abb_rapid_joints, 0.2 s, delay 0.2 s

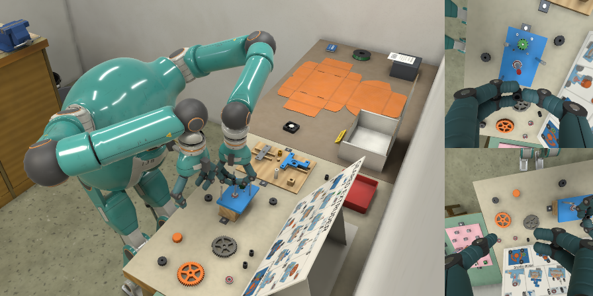R joints 131 71 -80 99 116 -100 -31, 477 -185 1080, -1 0 -100, 0 100 0, 53, tips 0 -42 142, 12 28 131, -12 28 131. L joints 138 40 -97 91 -63 77 92, 477 -13 982, 1 0 -100, 95 31 1, 3, tips 0 12 129, 12 -8 130, -12 -10 130. Torso joints 410. Base. Camera 937 -683 1783, -46 62 -64, 80 61 1
T_ROB_R: MoveAbsJ [131.4,70.6,-80.3,98.7,115.8,-99.5,-31.2], vmax, fine, tool0;
T_ROB_R: g_MoveTo 53.1;
T_ROB_R: Set_thumb [0.0,-41.9,141.9];
T_ROB_R: Set_index [11.5,28.2,131.1];
T_ROB_R: Set_middle [-11.5,28.2,131.1];
T_ROB_L: MoveAbsJ [137.9,40.3,-97.4,91.2,-62.6,77.1,91.7], vmax, fine, tool0;
T_ROB_L: g_MoveTo 3.2;
T_ROB_L: Set_thumb [0.0,11.7,129.4];
T_ROB_L: Set_index [11.5,-7.7,130.3];
T_ROB_L: Set_middle [-11.5,-9.6,130.5];
Set_torso [409.9];
Set_base [0.0,0.0,0.0];

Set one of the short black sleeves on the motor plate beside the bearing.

T_ROB_R: MoveAbsJ [126.7,65.2,-81.3,83.1,109.7,-99.2,-42.9], vmax, fine, tool0;
T_ROB_R: g_MoveTo 28.5;
T_ROB_R: Set_thumb [0.0,-26.6,129.7];
T_ROB_R: Set_index [11.5,17.1,130.6];
T_ROB_R: Set_middle [-11.5,17.1,130.6];
T_ROB_L: MoveAbsJ [138.2,38.2,-96.5,95.3,-62.8,75.6,85.4], vmax, fine, tool0;
T_ROB_L: g_MoveTo 0.3;
T_ROB_L: Set_thumb [0.0,10.6,128.8];
T_ROB_L: Set_index [11.5,-7.1,129.9];
T_ROB_L: Set_middle [-11.5,-8.0,130.3];
Set_base [-0.1,0.1,0.0];
